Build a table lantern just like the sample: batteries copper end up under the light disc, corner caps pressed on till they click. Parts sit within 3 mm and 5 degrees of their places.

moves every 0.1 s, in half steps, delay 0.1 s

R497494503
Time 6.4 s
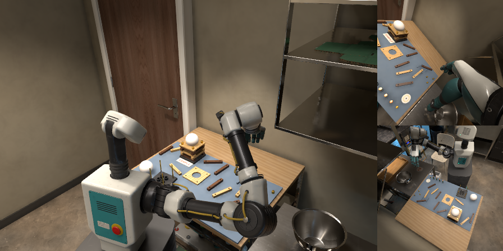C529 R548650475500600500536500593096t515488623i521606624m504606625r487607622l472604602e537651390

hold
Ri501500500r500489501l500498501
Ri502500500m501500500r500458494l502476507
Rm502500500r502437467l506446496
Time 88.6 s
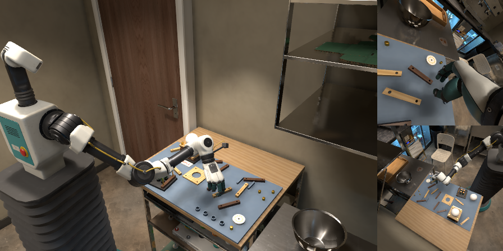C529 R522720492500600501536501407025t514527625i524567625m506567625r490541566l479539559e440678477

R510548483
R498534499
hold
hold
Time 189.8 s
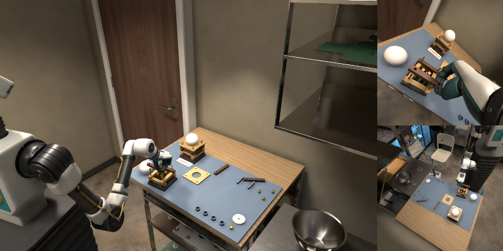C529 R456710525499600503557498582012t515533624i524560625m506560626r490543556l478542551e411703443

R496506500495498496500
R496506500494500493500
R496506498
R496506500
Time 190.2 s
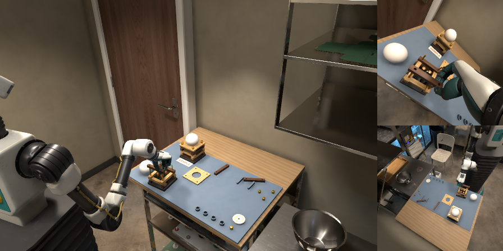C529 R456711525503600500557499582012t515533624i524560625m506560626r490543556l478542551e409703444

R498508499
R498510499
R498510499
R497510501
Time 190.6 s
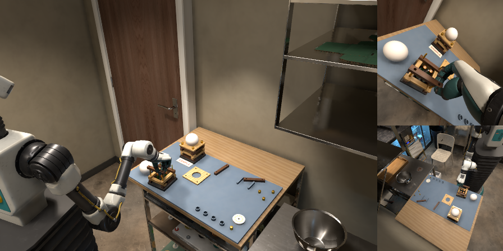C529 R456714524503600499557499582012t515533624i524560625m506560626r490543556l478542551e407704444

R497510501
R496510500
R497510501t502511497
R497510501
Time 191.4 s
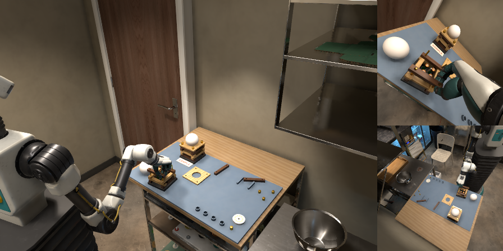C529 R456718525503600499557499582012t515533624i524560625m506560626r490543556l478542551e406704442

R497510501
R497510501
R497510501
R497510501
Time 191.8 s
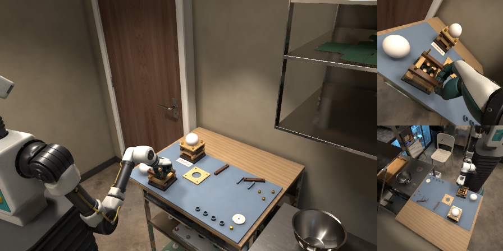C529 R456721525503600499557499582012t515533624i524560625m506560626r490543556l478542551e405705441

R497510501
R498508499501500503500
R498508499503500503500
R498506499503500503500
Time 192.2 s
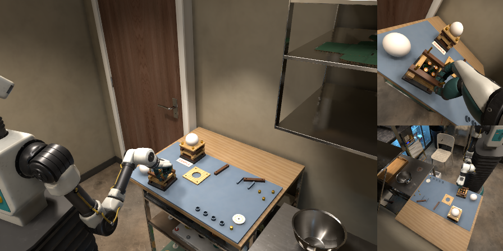C529 R456723525502600500557499582012t515533624i524560625m506560626r490543556l478542551e405705441

hold
R497500501
hold
hold
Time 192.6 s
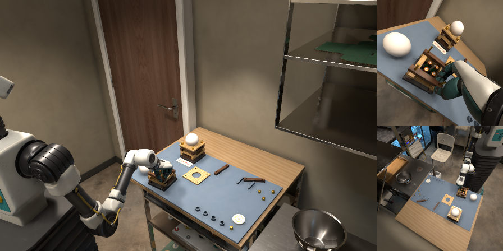C529 R456724525501600501557499582012t515533624i524560625m506560626r490543556l478542551e406705439

hold
Rt501506498i500498499m500498499
R499496502t500499500i500499500m500499500
R499494502t500498500i500502500m500502500
R497490501t500496500i500504500m500504500
R497470501t500497500i500505500m500505500
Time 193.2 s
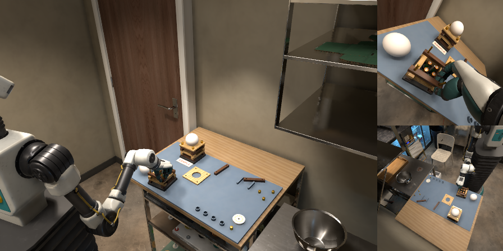C529 R456724525501600501557499582015t515531625i524561625m507561626r490543556l478542551e406705440

R498446499i500503500
R503422497m500502500r500498503l501499504
R513414490500502500500t500495500i500505500m500505500r500499503l500499503
R543438473500518500500t500483500i500517501m500517500r500498506l501498506
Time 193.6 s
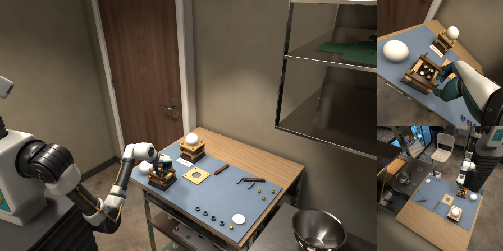C529 R457711524501600501557498582023t514528625i524566625m507566626r490542558l478541553e411703443

R576472453499536502500t501481500i500520501m500519500r500499504l500499503
R601502435499548502500i500515500
R613512427500550500500r500500502l500500502
R616518425500552500500r500500502
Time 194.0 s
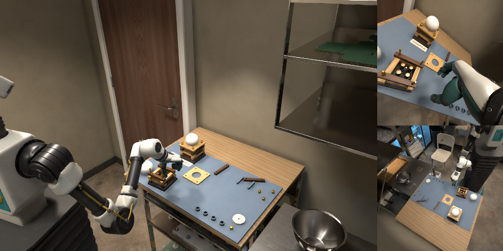C529 R472709515500600500575499567060t515510625i524585626m507584626r490541562l478540556e423699436

R616516425500552500500t500499500r500500502
R618516425500554500500r500500502l501500502
R616516426500554500500
R618516425498554499500r500500502
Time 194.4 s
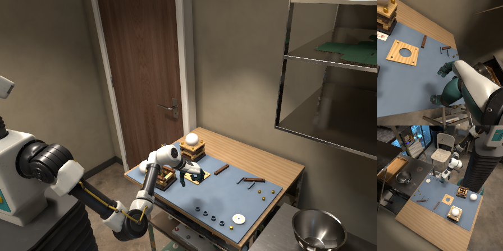C529 R495713500500600501593500537062t515508625i524586626m507585626r490541565l479539559e438689421

R618516425499552497500r500499501
R618516425501552498500
R616518425500554500500
R618516425500554500500
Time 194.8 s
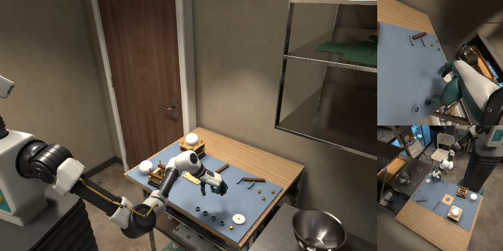C529 R518717485500600501600500502062t515508625i524586626m507585626r490540566l479539560e447681418

R615518428498552499500
R597528440499544497500
R570540455499534497500
R535550474499518497500
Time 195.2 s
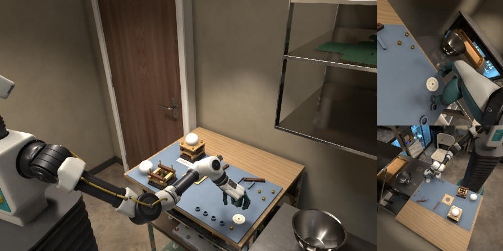C529 R541723471499600501594501467062t515508625i524586626m507585626r490540566l479539560e451676431

R510552491
R496534500498500499500
R495514502
R496498500
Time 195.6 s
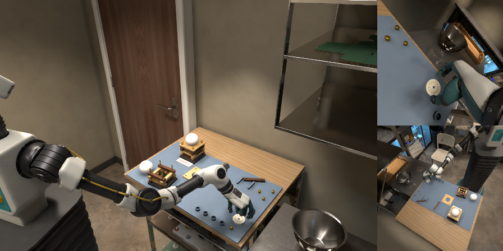C529 R543730470500600500593500464062t515508625i524586626m507585626r490540566l479539560e450677436

hold
hold
R496510498501500498500
R495522498
R493532497
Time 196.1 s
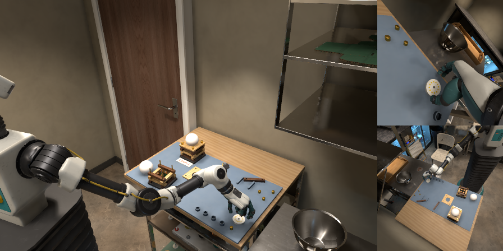C529 R543732470500600500593500464062t515508625i524586626m507585626r490540566l479539560e449678436

R495530498t500504500i500495500m500495500
R496522498
Rt500504500i500495500m500494500
R498500499t500504500i500495500m500494500
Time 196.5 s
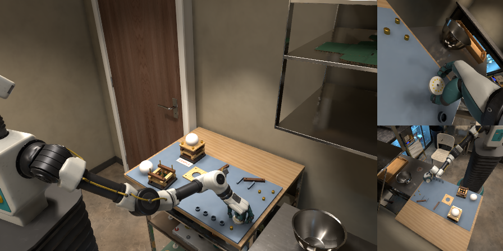C529 R543738469500600500593500464056t515511625i524582626m507582626r490540566l479539560e448679438

R496498498t500504500i500495500m500494500
Rt500504500i500495500m500494500
Rt500499500i500494500m500499500
Rt499500500i500499500m500498499
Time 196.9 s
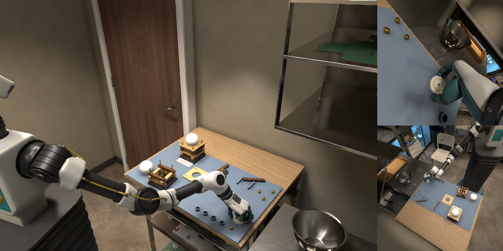C529 R543738469501600500593499464049t515514625i524577626m507578626r490540566l479539560e448679438

R496498500t500506499i499498499m500496498r500500499l500500499
Rt501511498i499497499m499494498r500500497l500500497
R498496499t501514498i499495499
Rr500500497
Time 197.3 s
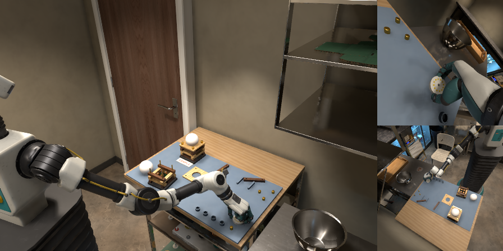C529 R543738470500600500593500464047t515514624i524575625m506577625r490540564l479539558e448679439

Ri499494499m500494499r500500497l501501498
Rl501501498
Rr500500497l501501498
Rr500500497l500500498
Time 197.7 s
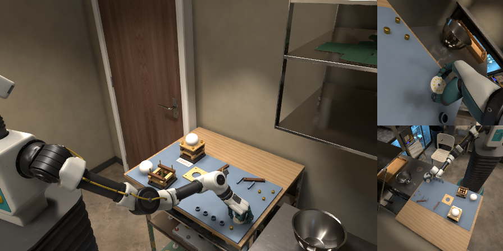C529 R543738469500600500593500464046t515515624i523575625m506576625r490540561l479540555e448679439

hold
Rr500501497l500500498
R496494498
hold
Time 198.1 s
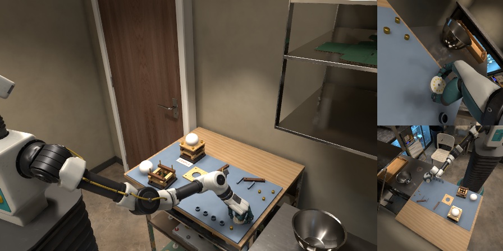C529 R543738469500600500593500464046t515515624i523575625m506577625r490541557l479541552e448679439

Rr499501499l500501499
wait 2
R493472501r500502499
R489452506500498500500
R476446515500484500500
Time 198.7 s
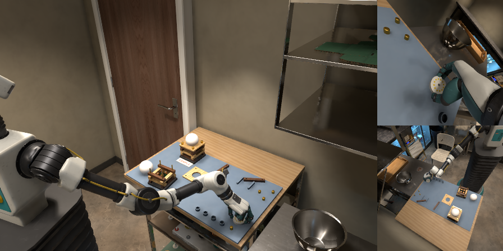C529 R543737470500600500593500464046t515515624i523575625m506577625r490542556l478542552e449679438

R460458526500466500500
R443468540500450500500
R430472550500440500500
R422474557500434500500
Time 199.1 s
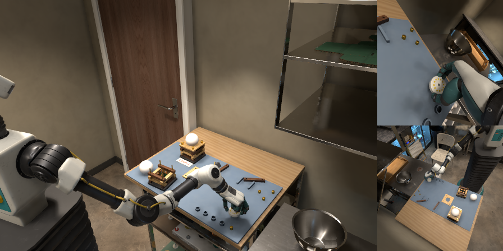C529 R535728476501600500599499487046t515515624i523575625m506577625r490543556l478542551e448680423

R420476558499432502500
R421476561499432502500
R421476559499432502500
R421476559502434501500
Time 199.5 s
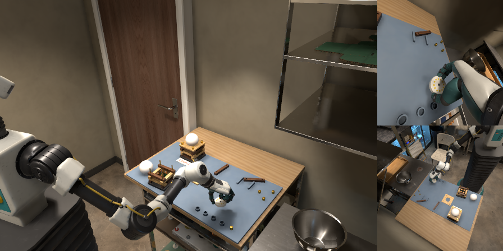C529 R522725485501600499597499526046t515515624i523575625m506577625r490543556l478542551e448679415

R421476559502434501500
R423476560501432503500
R423476560499432502500
R422476562502432501500
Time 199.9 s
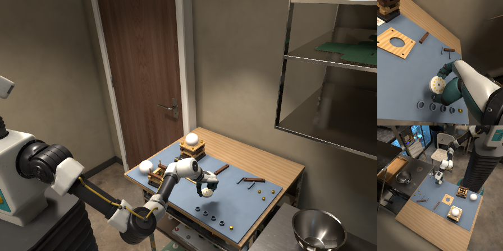C529 R505720498500600499572500569046t515515624i523575625m506577625r490543556l478542551e448677411

R421476561502432501500
R422476562502434501500
R423476560500434500500
R423476560500434500500
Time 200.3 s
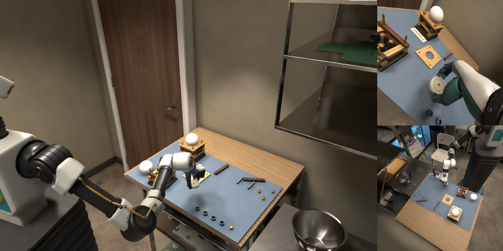C529 R492717508501600500540500592046t515515624i523575625m506577625r490543556l478542551e448679414

R421476559499434502500
R421476559499434502500
R424476558499434502500
R423476560502434501500
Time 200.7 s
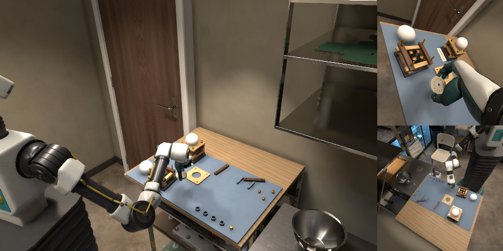C529 R478713520500600499496501600046t515515624i523575625m506577625r490543556l478542551e444684428

R421476559502434501500
R422476557500434500500t500512499l500500499
R426478555500436500500
R438494547500446500500
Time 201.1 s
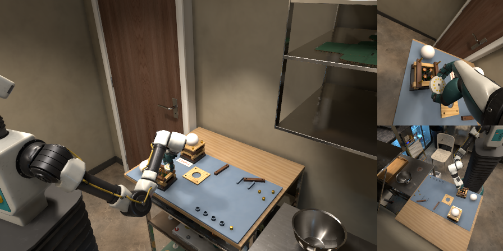C529 R463709531500600500454500589046t515515624i523575625m506577625r490543556l478542551e438687447

R452514534500458500500
R472534518500476500500
R486542507
R495532498
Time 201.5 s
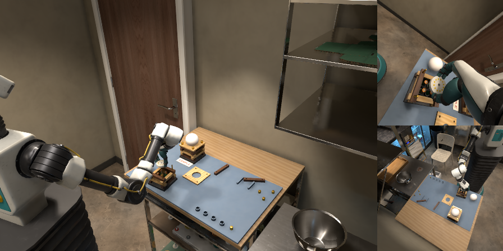C529 R454711539500600500429500571046t514515624i523575625m506577625r490543556l478542551e431686461

hold
R498498499
hold
hold
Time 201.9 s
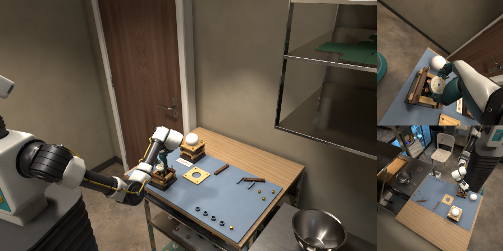C529 R453716539500600500429500570046t514515624i523575625m506577625r490543556l478542551e430687460

R496498498
R496502494
R496506494498500499500
R496506494
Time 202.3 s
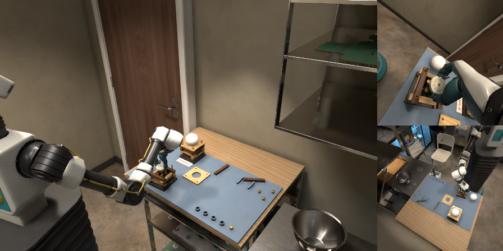C529 R453716539500600500429500571046t514515624i523575625m506577625r490543556l478542551e430687460

R495506496
R497506497
R498508499
R498508499
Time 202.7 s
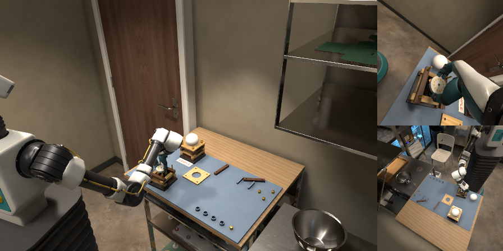C529 R453718538500600499429501571046t514515624i523575625m506577625r490543556l478542551e430688460

R496508498
R496508498
R498510499
R498510499
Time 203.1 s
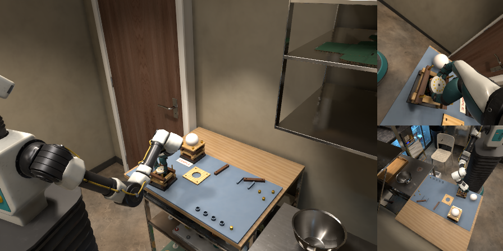C529 R453720538500600499429501571046t514515624i523575625m506577625r490543556l478542551e429688459

R498506499
hold
hold
Rt501509499i500496500m500496500
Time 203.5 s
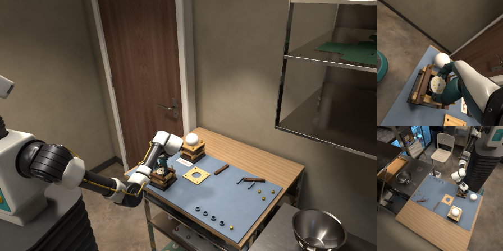C529 R453722538500600499429501571047t515515624i524575625m506577625r490543556l478542551e429689459

R497496501t500503500i500499500m500499500
R497494501t500499500i500501500m500501500
R497490501t500497500i500503500m500503500
R497472501t500495500i500505500m500505500
R502450501500502500500t500501500i500501500m500494500r500497510l501498509
R525434502500510500500t500504500i500499500m500498500
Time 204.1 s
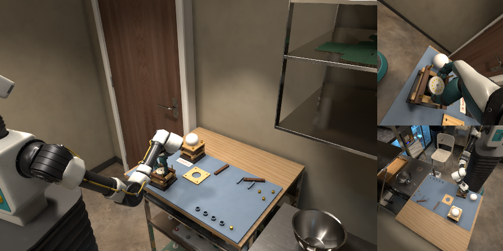C529 R453718538500600499429501571054t515511624i524579625m506580625r490542557l478541552e430688460

R551428503500518500500t501510499i500495500m500496499r500498507l501499506
R557438504500520500500t500510500i500490500m500495500r500500503l500500502
R549456504500518500500t500511500i500490500m500495500
R525478502500512500500t500505500i500495500m500496500
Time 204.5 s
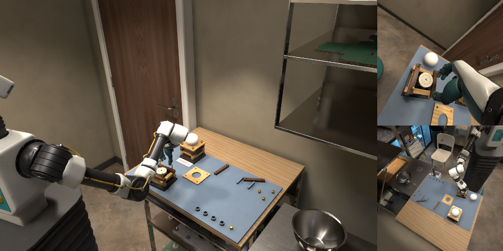C529 R462707539500600499437501578037t515520624i524572625m506574625r490540565l479539559e435683461

R509488500t500503500i500497500m500495500
Rt500499500i500499500m501500500
R496496498t500503500i500497500m500498500r500500499
Rt500502500i500499500m500498500r500500501
